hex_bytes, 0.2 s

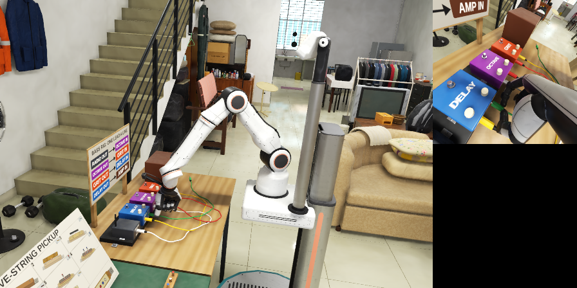R -225 876 1410, -23 94 -24, 9 26 96, 0, tips 25 52 154, 35 79 157, 9 63 90, -14 58 81, -31 59 73. Base. Camera 910, 2 33 95, 100 -6 0

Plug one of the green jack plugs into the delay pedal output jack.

8218077FB800800800FFF80280D7FC8008008008008008008008008007F880C7FA800800800
